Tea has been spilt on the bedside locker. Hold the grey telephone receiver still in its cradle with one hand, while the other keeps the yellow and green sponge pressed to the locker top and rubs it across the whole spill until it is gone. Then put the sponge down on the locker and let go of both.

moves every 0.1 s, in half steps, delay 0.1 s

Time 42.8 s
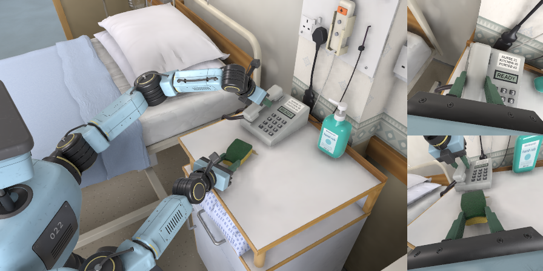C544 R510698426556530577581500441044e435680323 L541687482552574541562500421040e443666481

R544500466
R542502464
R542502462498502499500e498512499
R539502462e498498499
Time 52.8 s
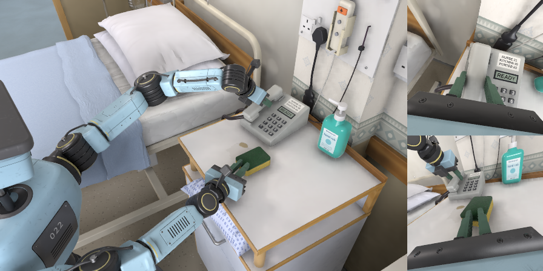C544 R518695420558517580581500441013e435674322 L541687482552574541562500421040e443666481

R485502519
R485502519
R485502519
R484502521e500526503
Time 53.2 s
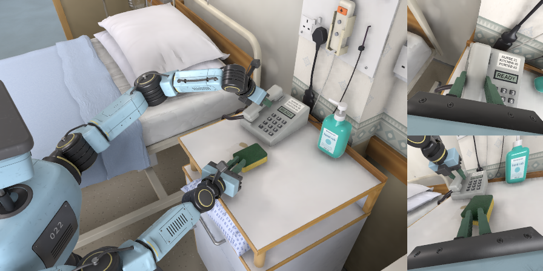C544 R515695424558517580581500441013e435676323 L541687482552574541562500421040e443666481

R485502519e500538500 Le500502500
R484502518
R483500515
R482502514
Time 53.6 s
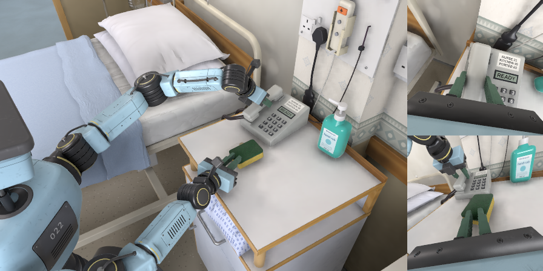C544 R512695427558517580581500441013e435682323 L541687482552575541562500421040e443667481

R483502512e500506500
R483502512e500498500
R483500512e500498500
R482502511e502500501
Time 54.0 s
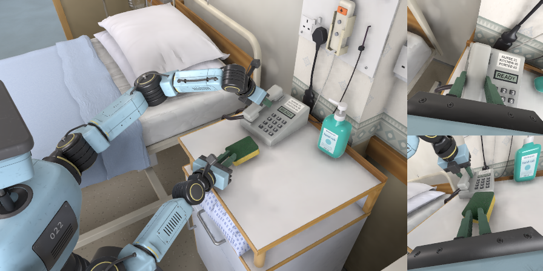C544 R508695430558517580581500441014e435685323 L541687482552575541562500421040e443666481

R482502511e502500501
R482502511e502498501
R483500512
R484500511
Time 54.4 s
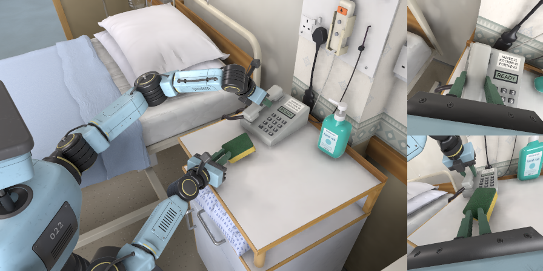C544 R504695432558517580581500441014e435685323 L541687482552574541562500421040e443667481

R483502509e500498497
Re502494501
R499500502
hold
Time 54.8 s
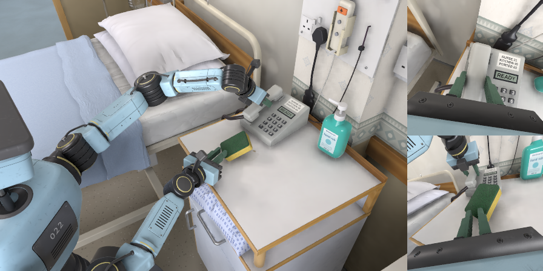C544 R502695433558517580581500441013e435685323 L541687482552575541562500421040e443666481

R499502502
hold
R499500502500498500500
R496502505498492499500
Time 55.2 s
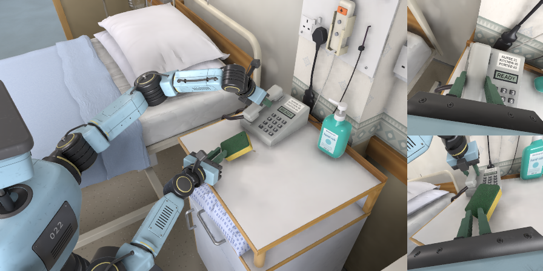C544 R502695433558517580581500441013e435685323 L541687482552574541562500421040e443666481

R496502505498490499500
R495502504500488500500
R495502504500488500500e500494500 Le500502500
R495502504500490500500e500514500
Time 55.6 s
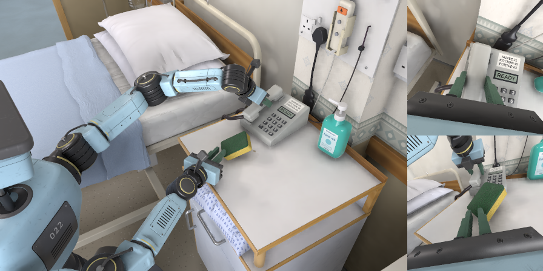C544 R501695434551517585586499449013e435682323 L541687482552574541562500421040e443666481

R496500505502492501500e499516502
R499500502
hold
hold
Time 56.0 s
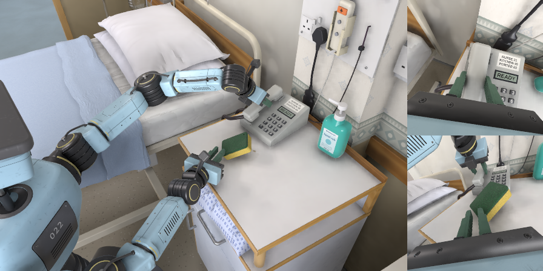C544 R500695435547517586588500452013e435684323 L541687482552574541562500421040e443666481

hold
hold
R504502498
R509502494e500494500
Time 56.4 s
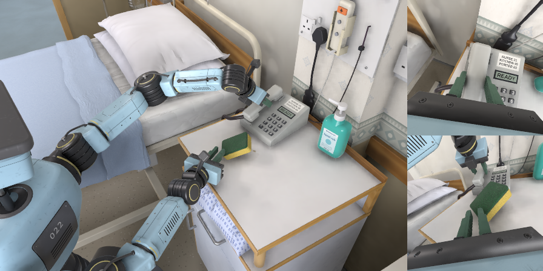C544 R500695435547517586588500452013e435684323 L541687482552574541562500421040e443666481

R512500494e500494500
R513500493e500494500
R510500493
R510500493
